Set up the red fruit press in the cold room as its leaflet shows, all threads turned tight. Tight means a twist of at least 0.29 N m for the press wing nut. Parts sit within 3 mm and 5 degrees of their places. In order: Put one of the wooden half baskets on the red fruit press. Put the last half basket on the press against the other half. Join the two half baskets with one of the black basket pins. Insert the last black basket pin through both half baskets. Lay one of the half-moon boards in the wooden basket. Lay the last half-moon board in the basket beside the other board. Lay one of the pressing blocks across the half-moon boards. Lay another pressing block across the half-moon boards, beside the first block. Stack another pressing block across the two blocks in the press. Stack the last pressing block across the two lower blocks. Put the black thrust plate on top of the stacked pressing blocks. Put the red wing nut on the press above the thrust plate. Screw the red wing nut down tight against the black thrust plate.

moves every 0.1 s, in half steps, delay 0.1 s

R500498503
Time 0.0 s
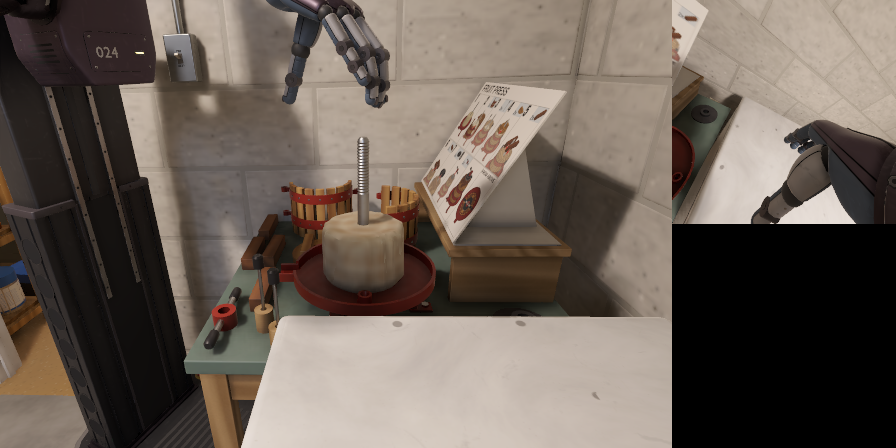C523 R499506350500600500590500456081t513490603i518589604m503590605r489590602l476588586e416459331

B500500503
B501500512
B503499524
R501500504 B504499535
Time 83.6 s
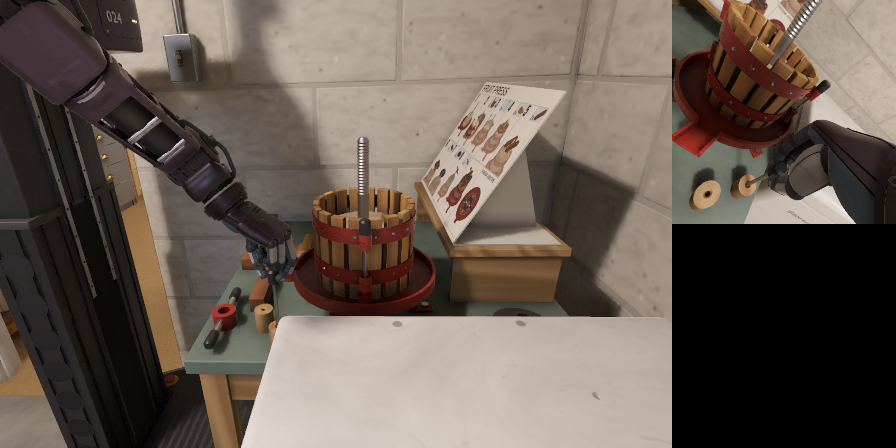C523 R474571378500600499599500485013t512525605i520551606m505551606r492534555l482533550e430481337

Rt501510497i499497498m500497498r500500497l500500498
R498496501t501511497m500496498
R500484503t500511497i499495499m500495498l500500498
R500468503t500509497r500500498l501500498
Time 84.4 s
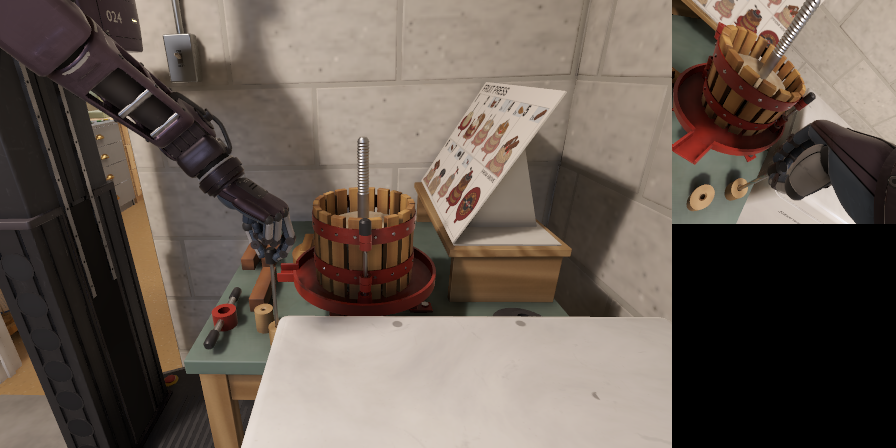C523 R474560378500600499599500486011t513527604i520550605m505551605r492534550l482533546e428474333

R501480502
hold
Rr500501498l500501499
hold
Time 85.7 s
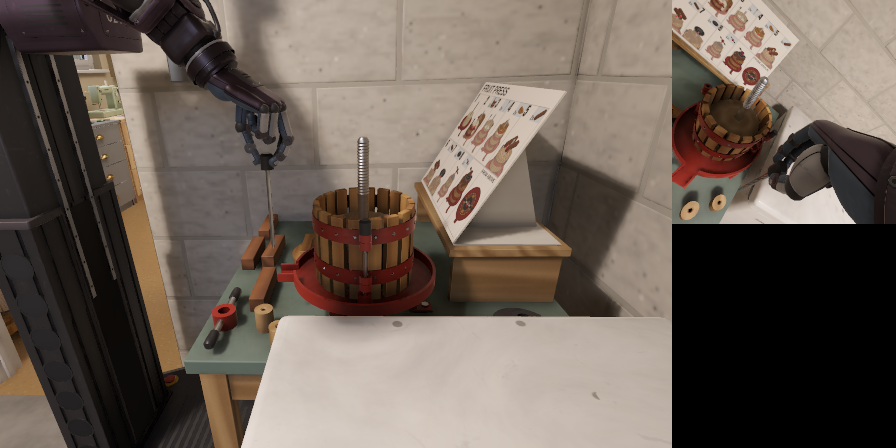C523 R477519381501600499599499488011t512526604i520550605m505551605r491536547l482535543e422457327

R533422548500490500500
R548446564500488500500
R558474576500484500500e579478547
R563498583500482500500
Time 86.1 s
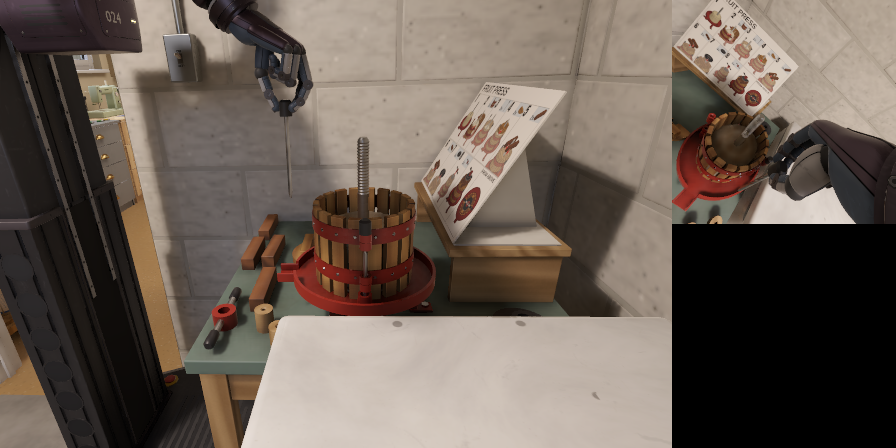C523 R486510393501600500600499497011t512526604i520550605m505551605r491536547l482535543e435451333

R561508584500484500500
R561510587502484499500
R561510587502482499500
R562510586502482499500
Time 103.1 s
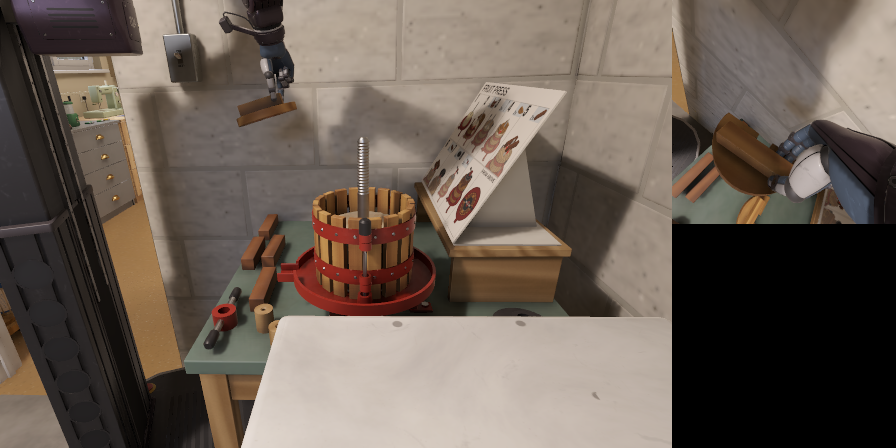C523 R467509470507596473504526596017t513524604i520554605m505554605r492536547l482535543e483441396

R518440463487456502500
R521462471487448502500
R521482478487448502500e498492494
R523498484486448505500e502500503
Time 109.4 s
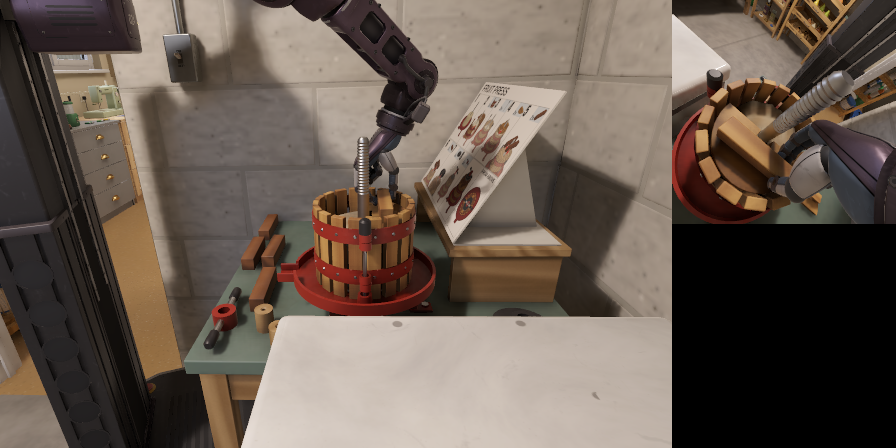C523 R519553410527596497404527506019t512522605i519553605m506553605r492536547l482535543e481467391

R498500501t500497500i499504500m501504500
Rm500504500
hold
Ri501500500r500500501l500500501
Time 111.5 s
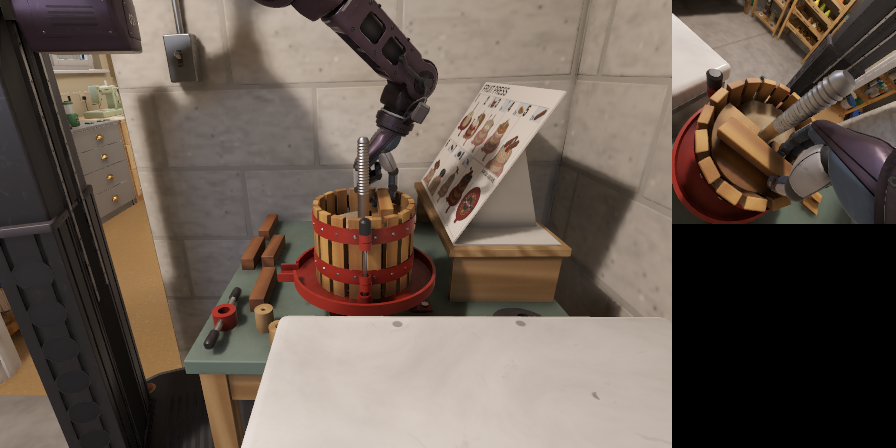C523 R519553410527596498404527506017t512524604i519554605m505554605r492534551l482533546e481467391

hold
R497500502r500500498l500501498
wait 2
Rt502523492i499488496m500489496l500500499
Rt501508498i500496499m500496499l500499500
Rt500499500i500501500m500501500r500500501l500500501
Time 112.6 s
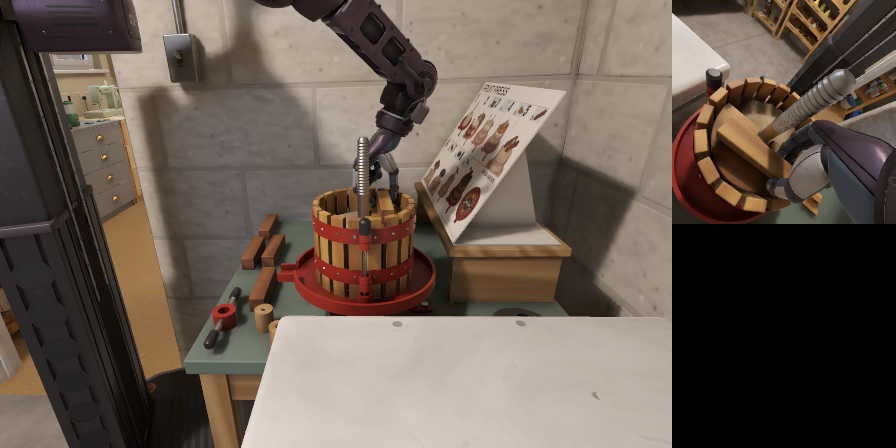C523 R519553410527596498404527506025t512520605i519558605m505559605r492534550l482534545e481467391

hold
Ri500502500
hold
hold
R498480501t500496500i501506500m500504500r500500502l500500501
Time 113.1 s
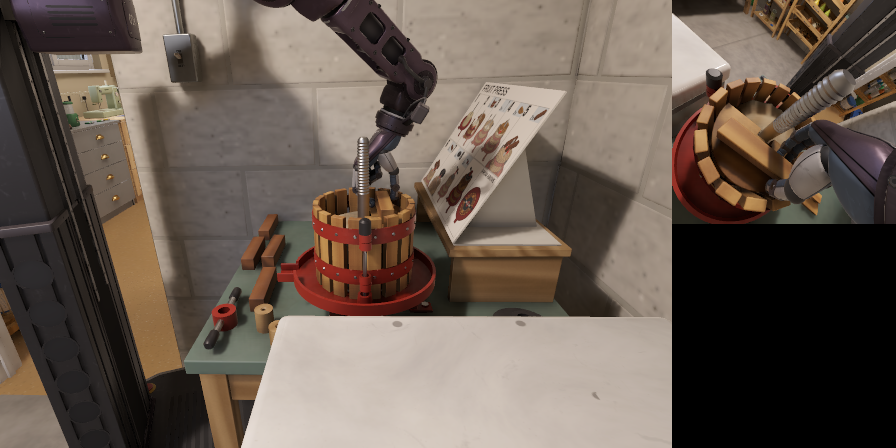C523 R519553410527596498404527506027t512519605i519559605m505558605r492534550l482534545e481467391

R497460502500502500500t500497500r500500503l500500502
R495452506500512500500i501503500r500500503l500500503
R494456512503526500500i500499500r499501503e500466483
R493468522504544502500i500498500r499500503l500499503
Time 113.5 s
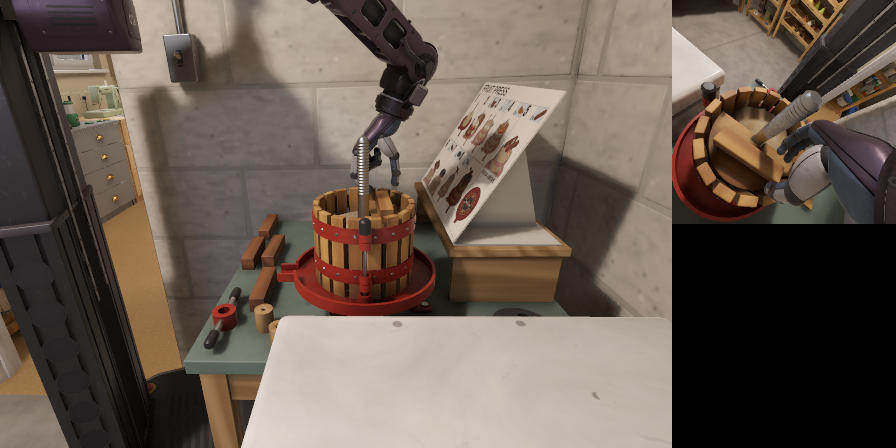C523 R519545411527596496405527516034t512517605i520564605m505562605r492534553l482534548e481460387

R491482529505558504500r500500502
R490492531505566504500
R491494529505568504500
R489494530505568504500
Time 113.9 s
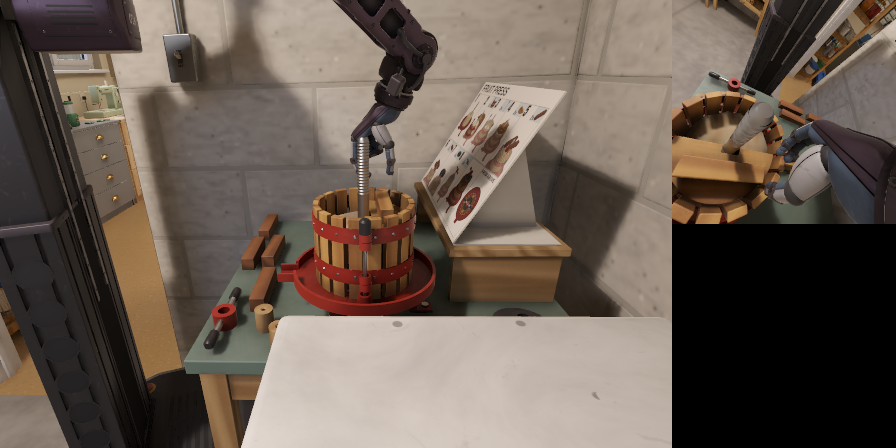C523 R517542417520597488422523557033t512516605i520562605m505562605r492534555l482533550e480459383

R489494530507568503500e488504465
R489494530507566503500e488508465
R489494530507566503500e487498468
R489494530507568503500e488486472
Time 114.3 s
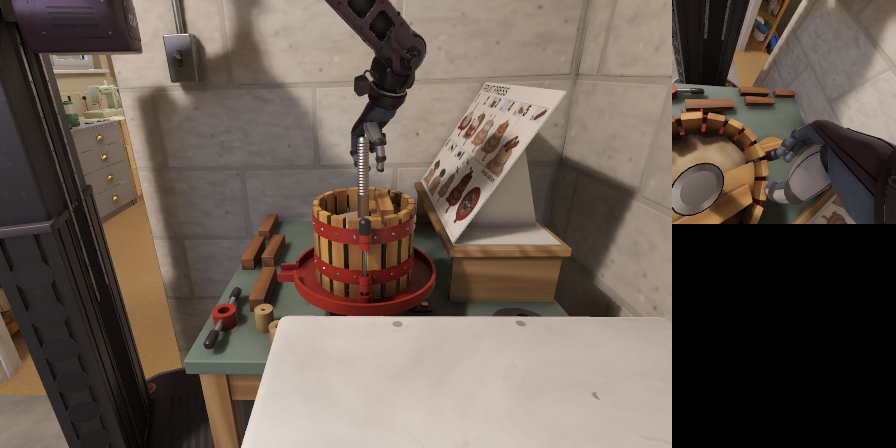C523 R515541423511598484458519589033t512516605i520562605m505562605r492534555l482533550e478459377

R489494530506568501500
R489496530506568501500e490486478
R488496528507566500500e488490476
R490494527507564500500e496486488
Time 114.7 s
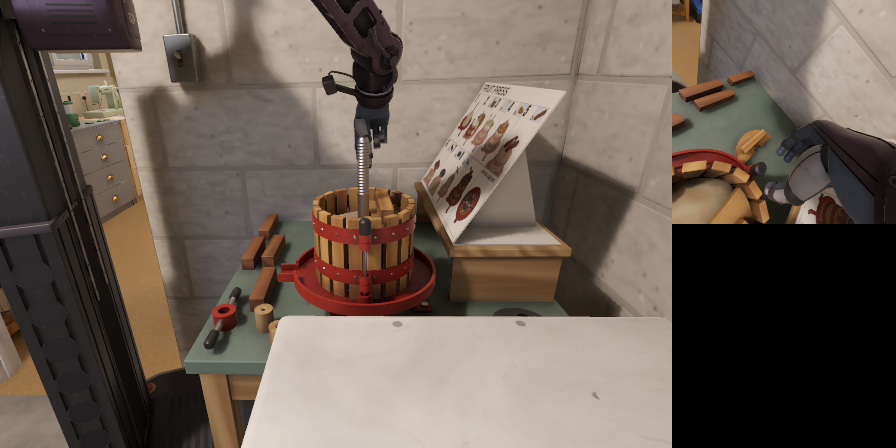C523 R513541429503599485506515599033t512516605i520562605m505562605r492534555l482533550e476456372

R491494526504562499500e504470502
R490494524504558499500e506472508
R488494525504552499500
R487498524504550499500
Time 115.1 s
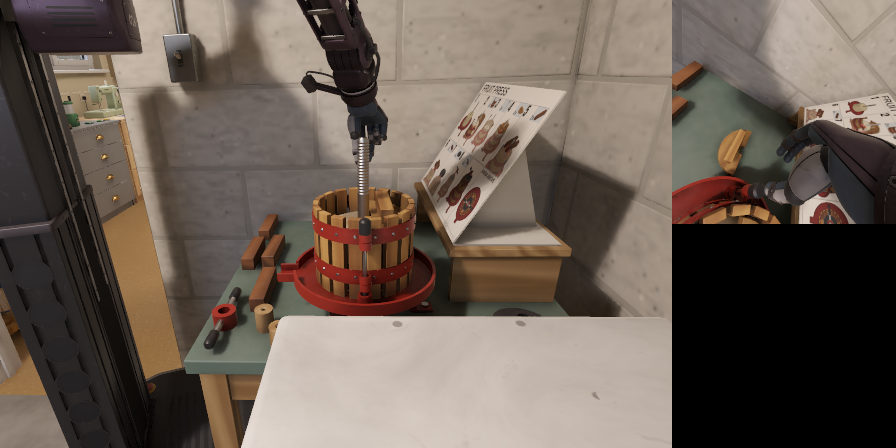C523 R511540434498599488546511588033t512516605i520562605m505562605r492534555l482533550e477451374

R490498524505556497500
R493496525507564495500e486564480
R492498527505568494500e491562494
R491508529505570494500e502554520
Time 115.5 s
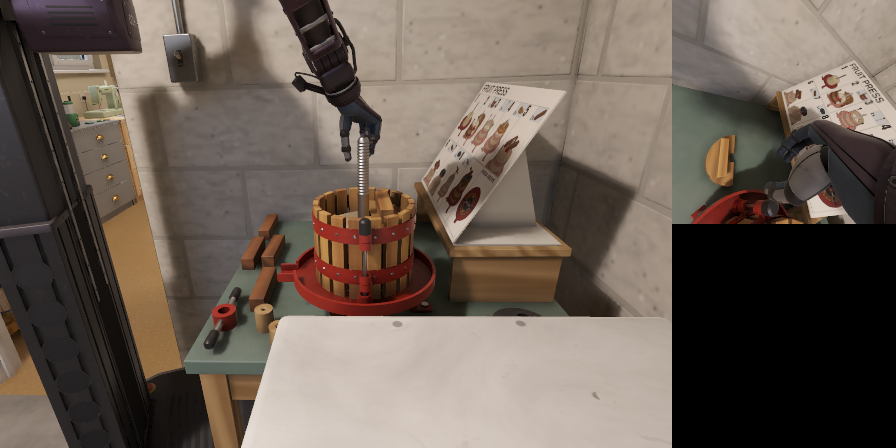C523 R509540439496600494580507560033t512516605i520562605m505562605r492534555l482533550e475462371

R490526531505570494500e508554539
R489548530504568495500e508564553
R490576527504562495500e504572561
R491598521504552495500e494582565
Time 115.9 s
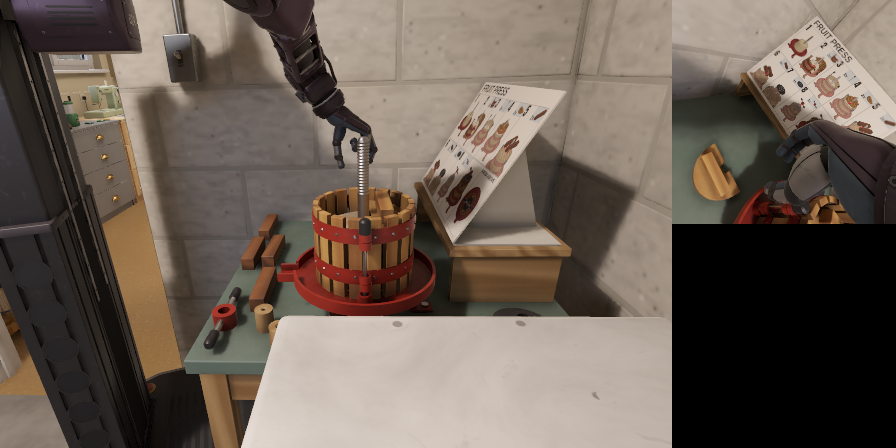C523 R507550446498600498599503516033t512516605i520562605m505562605r492534555l482533550e476475382

R491604516502538496500e487578558
R494602512500524497500e482568551
R495596506500514497500e478560545
R496592505500510497500e474556540
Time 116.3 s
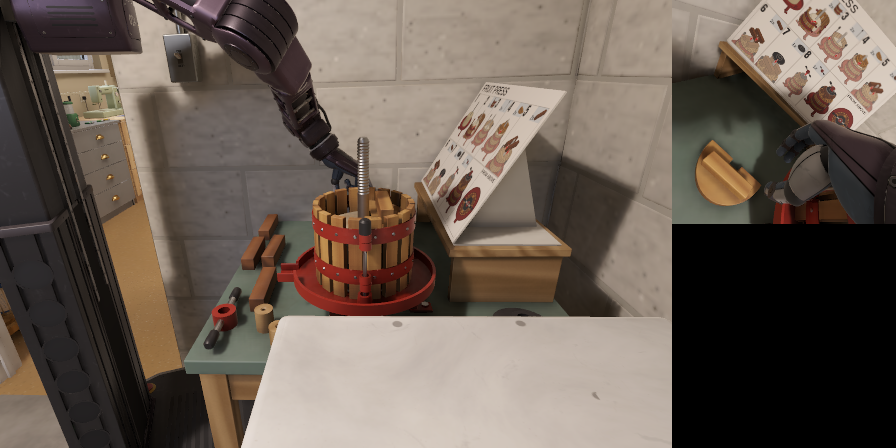C523 R507572448499600500600501495033t512516605i520562605m505562605r492534555l482533550e473490393

R497588502e474552540
R497580502500504500500e473546538
R498548501e483526524
hold
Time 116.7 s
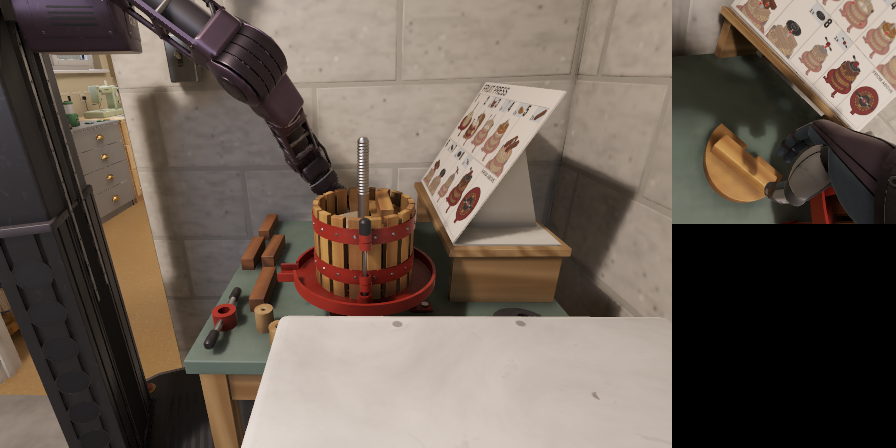C523 R506588448500600500600500491033t512516605i520562605m505562605r492534555l482533550e468499401

hold
hold
hold
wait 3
R501500502
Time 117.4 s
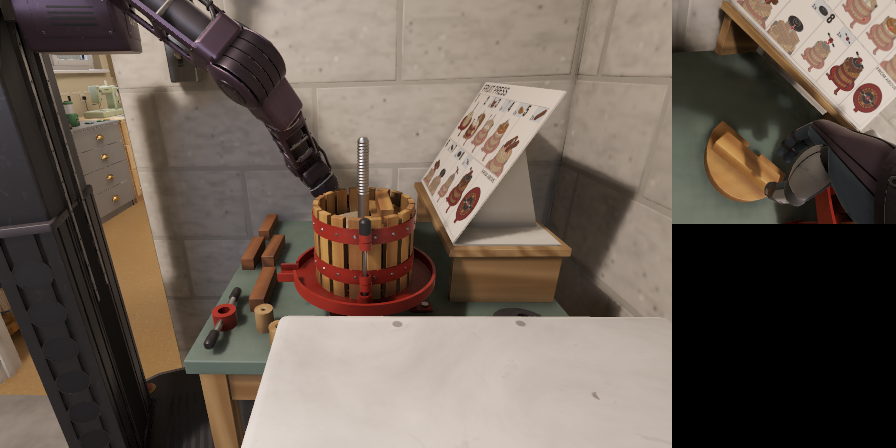C523 R506588448500600500600500491033t512516605i520562605m505562605r492534555l482533550e468499401

hold
hold
hold
R498518501
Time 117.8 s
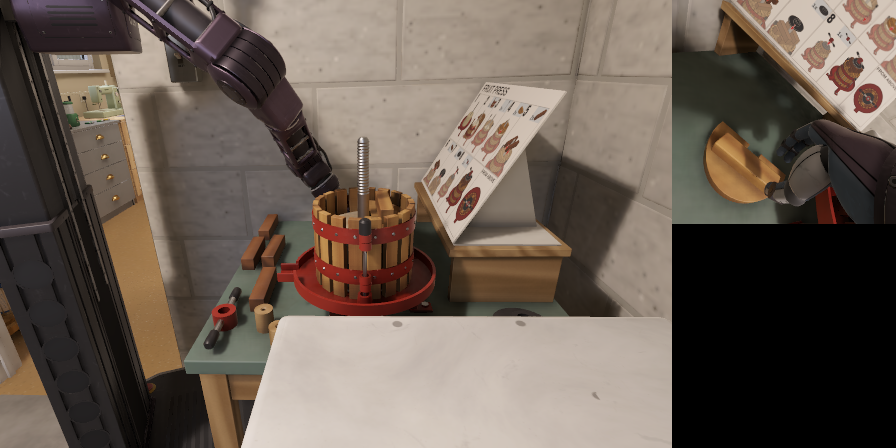C523 R507588448500600500600500491033t512516605i520562605m505562605r492534555l482533550e468499401

R497536502502498499500
R498540504
R498534501
R497520502
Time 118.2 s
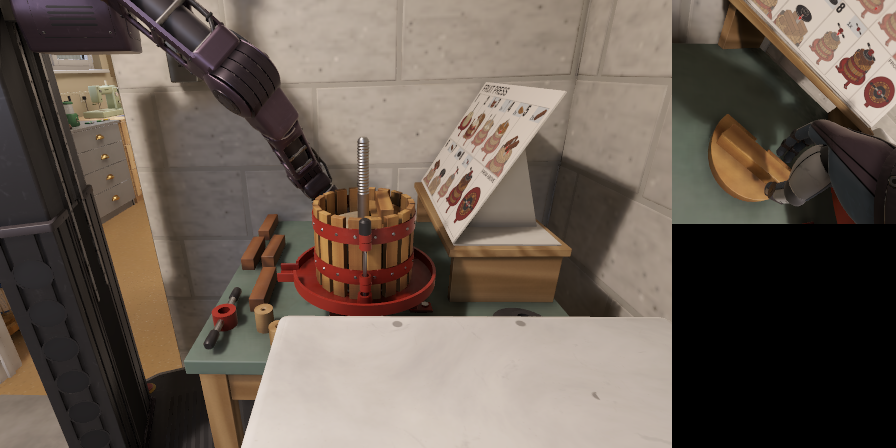C523 R507596449500600501600500492033t512516605i520562605m505562605r492534555l482533550e464504405

hold
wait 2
Rt500506500i500495500m500495500
hold
Ri500495500m500495500
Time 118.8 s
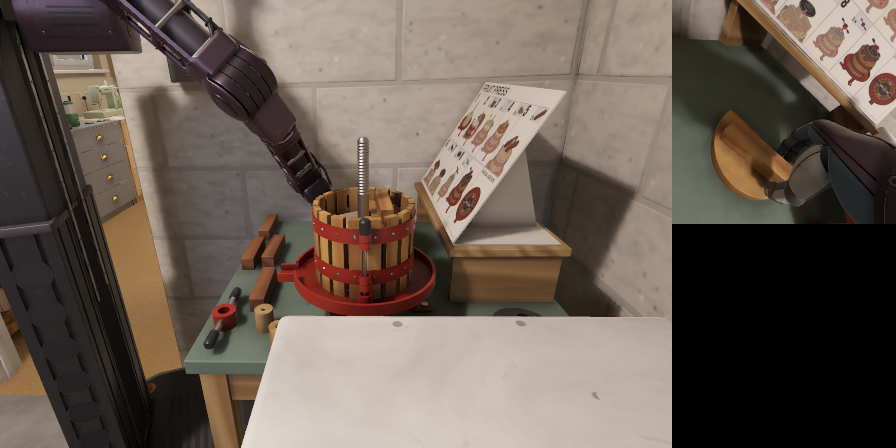C523 R507596449500600501600500492026t512520605i520559605m505559605r492534555l482533550e464505406

Rt500505500i500495500m500495500
Rt500505500i500495500m500495500
Rt500500499i500495500m500495500
Rt501506499i500498500m500497499
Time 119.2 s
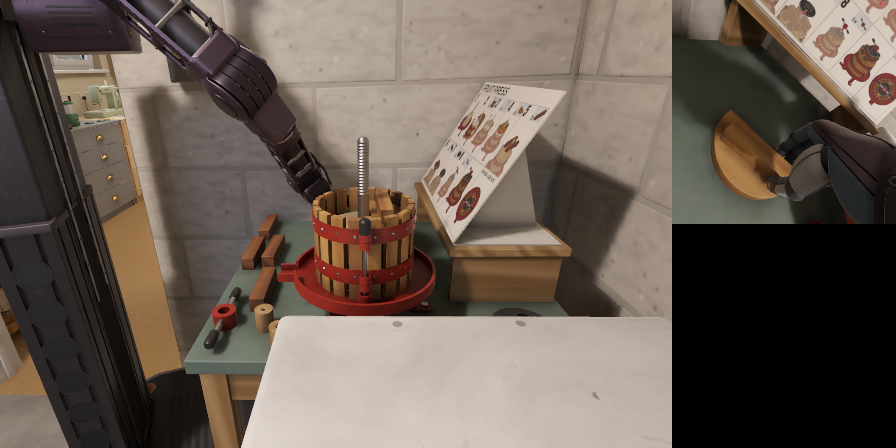C523 R507596449500600501600500492019t512523605i520555606m505555606r492534555l482533550e464505406

Rt502517495i499493498m500493497r500500499l501500499
R498500501t503529489i498489496m500489495r500500497l501500498
Rt503531487i498487495m499487494
R498490501i498485494m499486493l501500498
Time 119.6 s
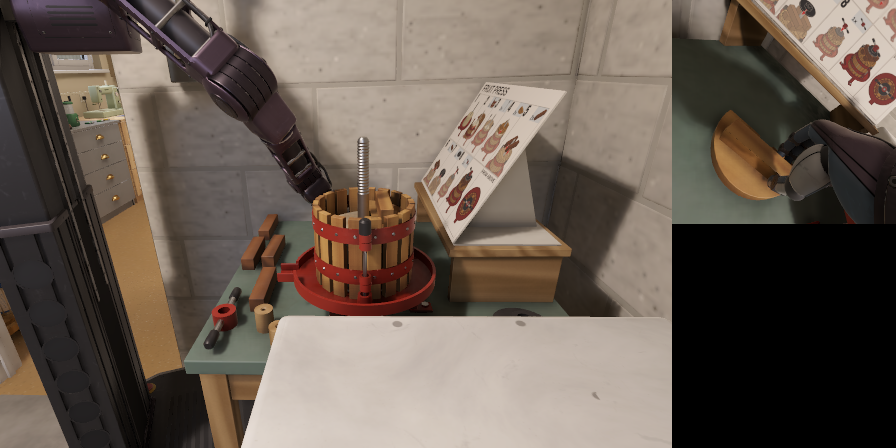C523 R506596449500600501600500492016t512525604i520554605m505554605r492534553l483533548e464505406

R498472501m499485493r500500498l500500498
R501460502r500500498
R500458500t504530487m500486494r500500498l500500498
R498468501e515480487
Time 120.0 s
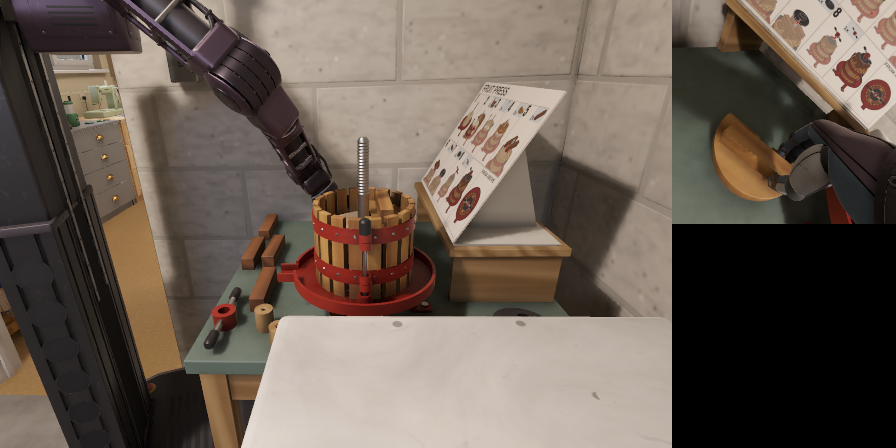C523 R507590448500600501600500492016t512525605i520554605m505554605r492533551l482533546e466501401

Rr500500498l500501498
hold
hold
Rr499501499l500501499
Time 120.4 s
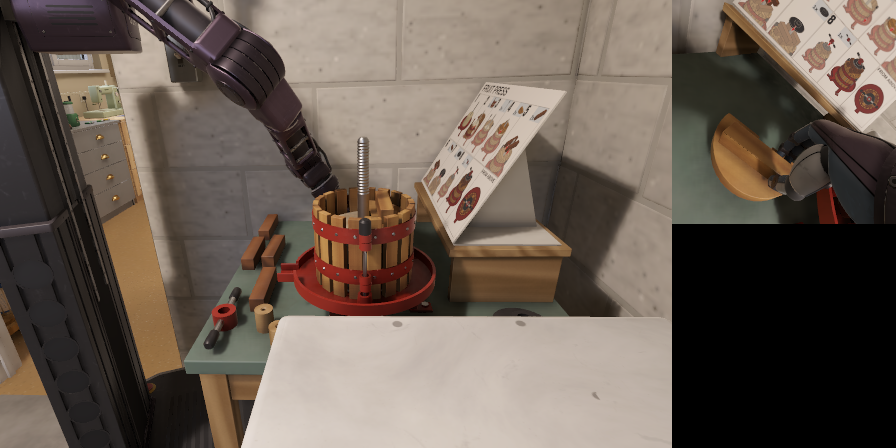C523 R507588449500600500600500492016t512525605i520554605m506554605r492533549l482534544e468500401

R497486500
R497468500503498500500
R500442500507496500500
R497414500510494500500r500501499l500501499e525454448
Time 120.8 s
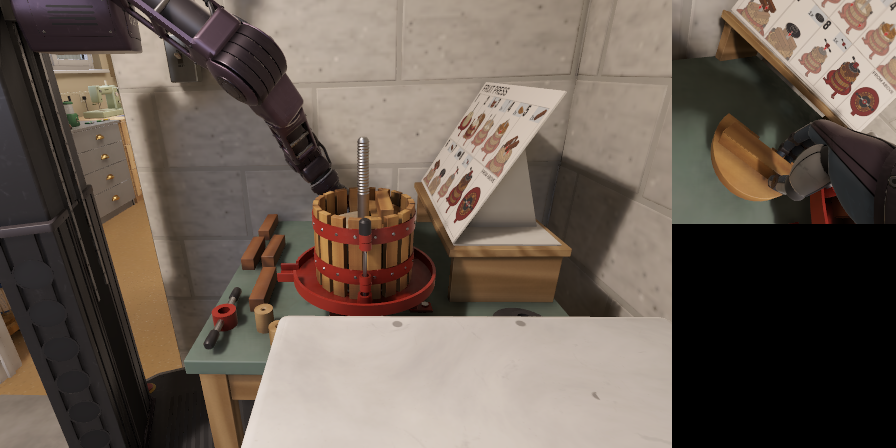C523 R507579449500600504600500494016t512525605i520554605m506554605r491534548l482535544e470496396

R497396500512494499500e526438440
R497390500513494501500e520438442
R496386498511492502500e513440442
R493386497511492502500e510438444
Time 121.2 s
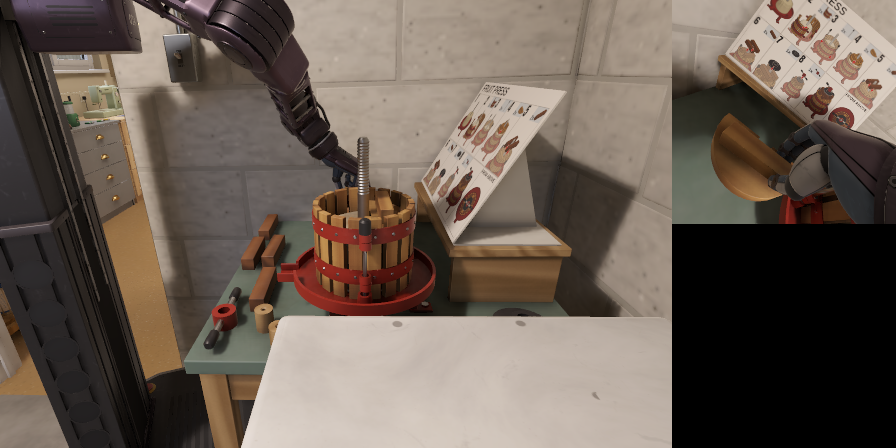C523 R507558448499599511600501498016t512525605i520554605m506554605r492535547l482536543e474483384

R481394487511494502500e500442441
R461408472511494502500e488448430
R441430454508496501500
R425456438504498502500
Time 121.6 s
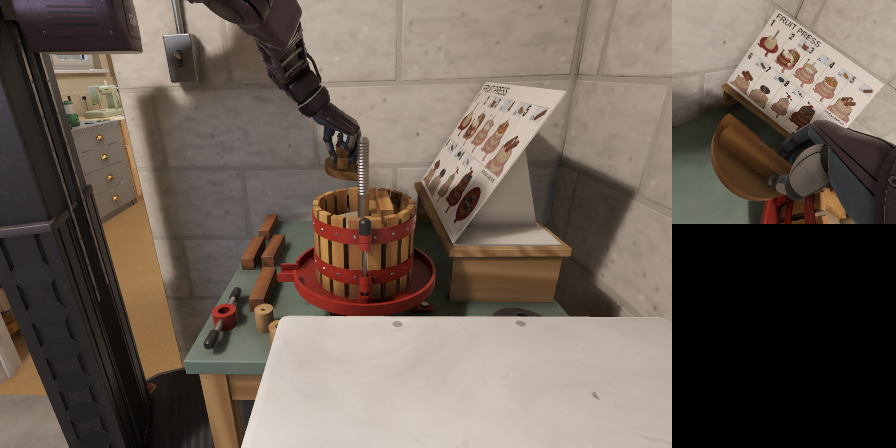C523 R497538441498598519600501503016t512525605i520554605m506554605r492535547l482536543e472473370

R429468423500500503500
R444472413497502502500
R467472404493502500500
R493472400492504499500
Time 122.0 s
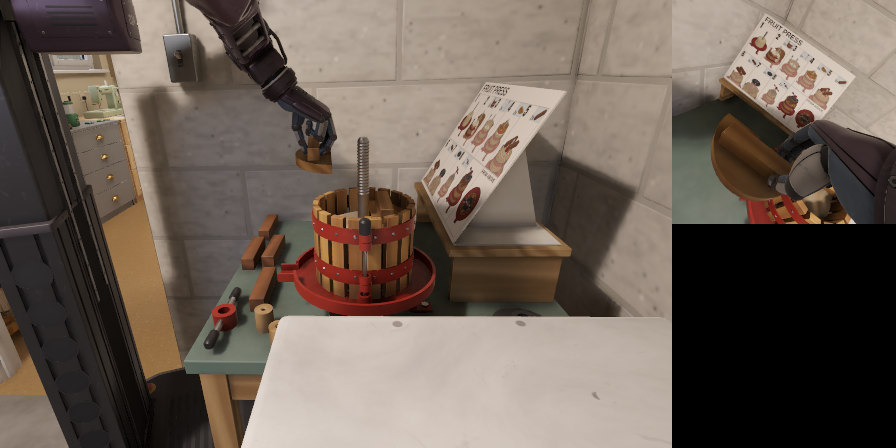C523 R488532421498599516600502501016t512525605i520553605m506554605r492535547l482536543e459467352

R518472400490506497500
R537472403489506498500
R550474411489506498500
R557478421488506496500
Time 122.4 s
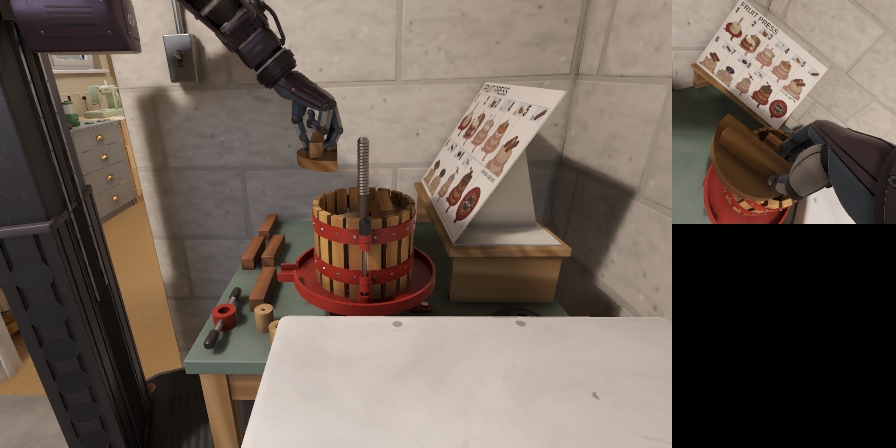C523 R495527403500600510600500498016t512525605i520554605m506554605r492535547l482536543e446459340

R546484443490504497500
R522492475
R505496497499502498500
hold
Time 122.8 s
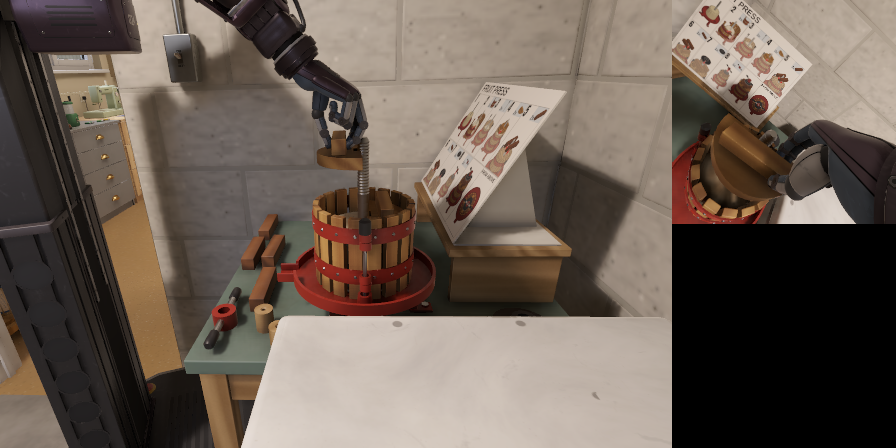C523 R501525395501600506600499495016t512525605i520554605m506554605r492535547l482536543e444458339

hold
R498504501
R498516501e500512500
R500532503e502526499
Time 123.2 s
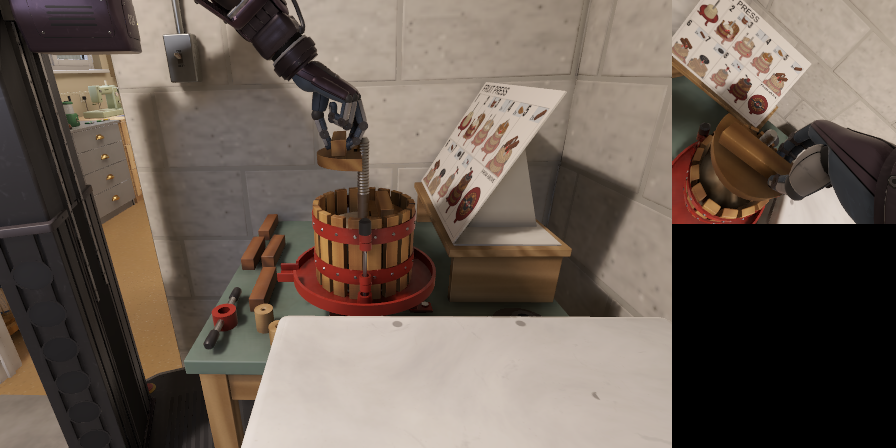C523 R501527395502600505600498495016t512525605i520554605m506554605r492535547l482536543e444459339

R500544503e501538502
R500542503e500538500
R498534501e499532498
R498530501e496532498
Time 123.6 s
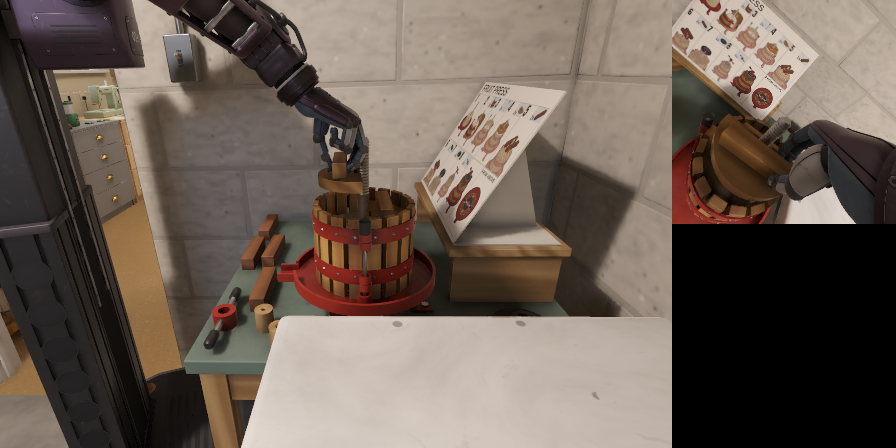C523 R501536395502600505600499495016t512525605i520554605m506554605r492535547l482536543e444467339

R498522501e495532496
Re495518496
R500498503
hold
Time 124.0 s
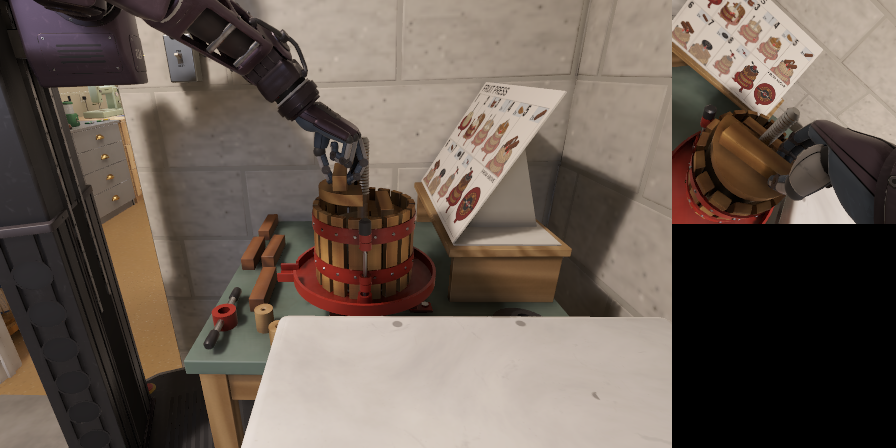C523 R501539395502600505600498495016t512525605i520554605m506554605r492535547l482536543e444471339

hold
hold
hold
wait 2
R500514503502500499500
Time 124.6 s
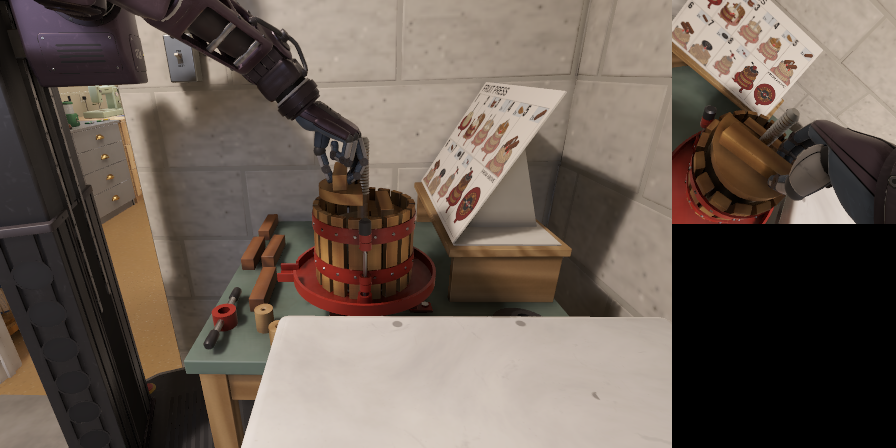C523 R501539395502600505600499495016t512525605i520554605m506554605r492535547l482536543e444471339

R500528503505500497500
R498536504
R497538502
R497538502
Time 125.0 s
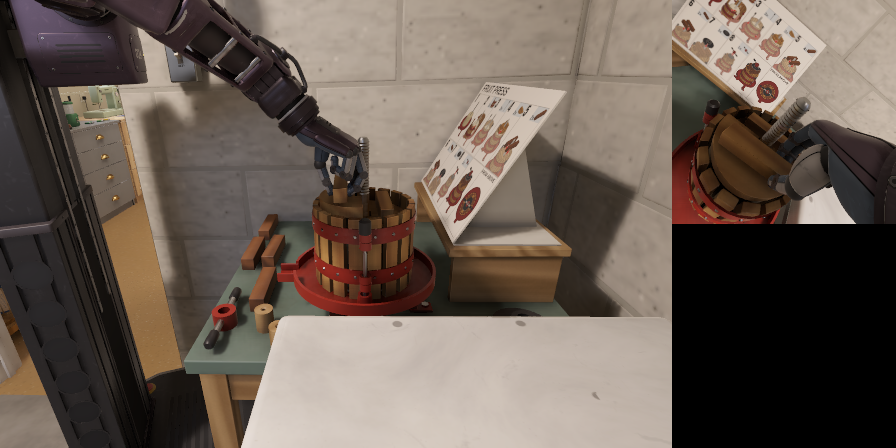C523 R501546395503600508600497495016t512525605i520553605m506554605r492535547l482536543e446473340

R498536501
R500528503t505530487r500501499
R501520502
R501510502
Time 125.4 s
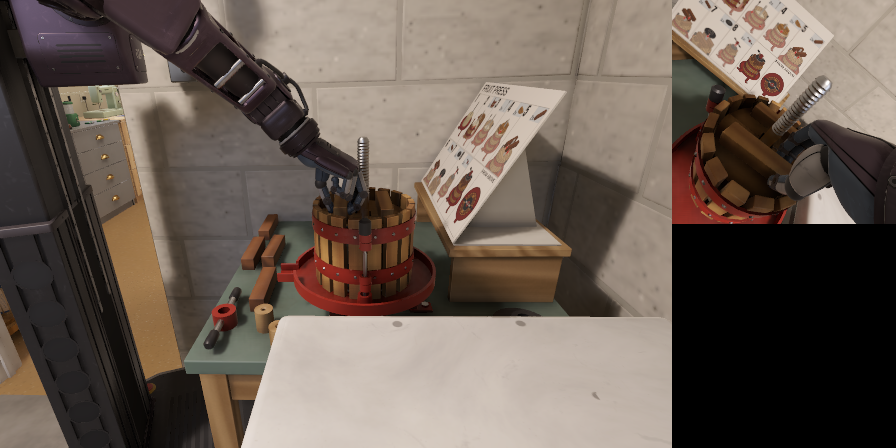C523 R501553395503600508600497495016t513525605i520554605m506554605r492536547l482536543e448475341

hold
R498502501
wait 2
Rt503523491i498489496m499489495
Rt501508498i499496499m500496499
Rt500499500i500501500m500501500
Rt500497500i500503500m500503500
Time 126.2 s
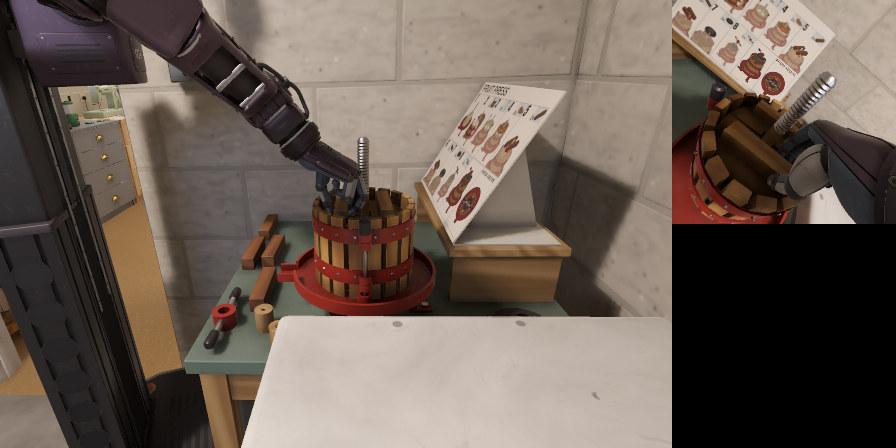C523 R501553395503600508600497495018t513524605i520555605m506555605r492536547l482536543e448475342

Rt500495500i500505500m500505500
hold
Ri500501500m500502500r500500501l500500501
Rr500499503l500498502
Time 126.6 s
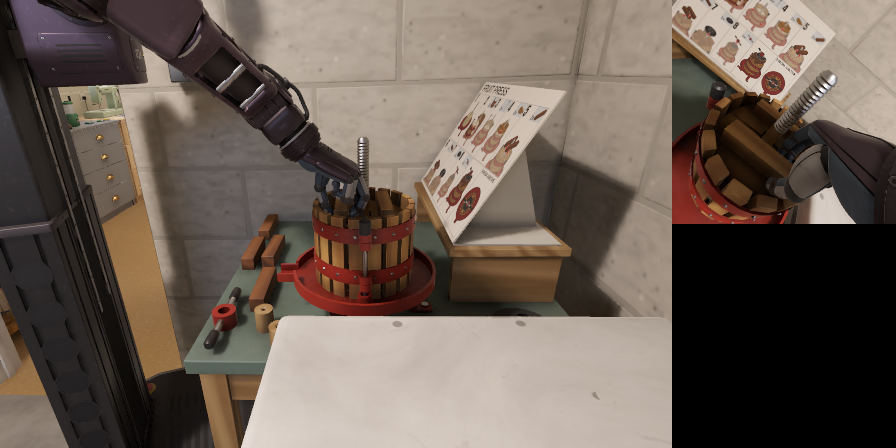C523 R501553395503600508600497495027t513520605i520559605m506559605r492536547l482536543e448475342

Ri500499500r500497504l501498505
Rt500501500r500499505l500499503
Rl501498503
Rr500500502l501499503
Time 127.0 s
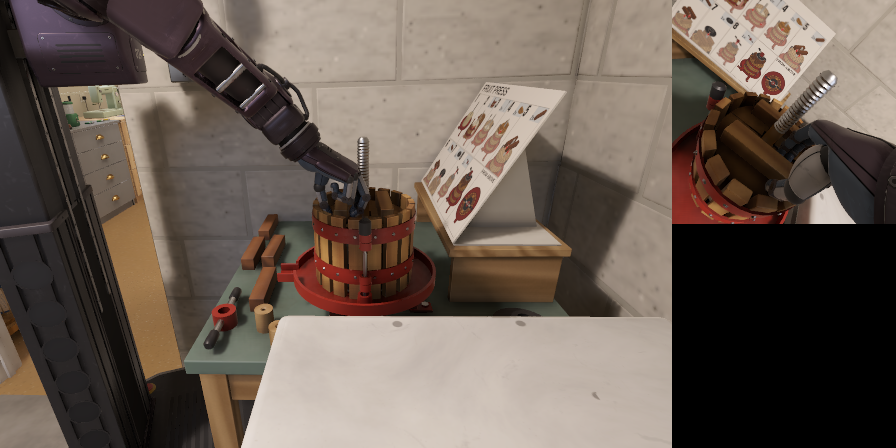C523 R501553395503600508600497495027t513520605i520558605m505559605r492534551l482534547e448475342

Rr500500502
R500496503
R501480502r500500502l500500501
R500466500r500500502
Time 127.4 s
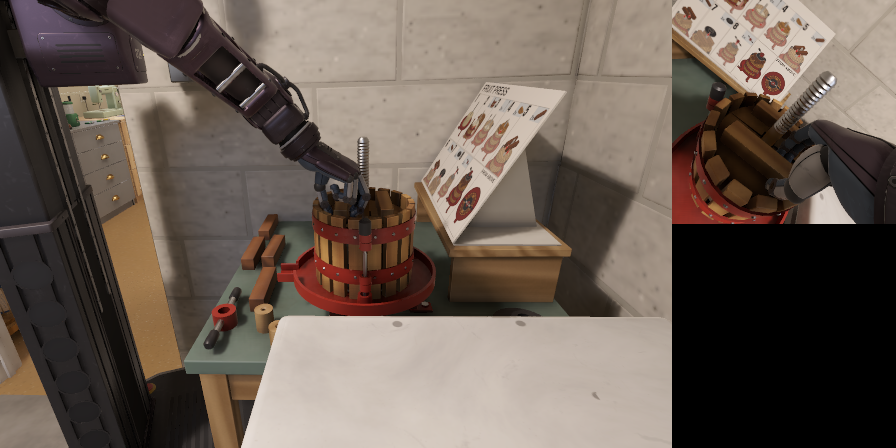C523 R501552395503600508600497495026t513520605i520558605m505559605r492534554l483533549e447475341

R498472501
hold
hold
hold
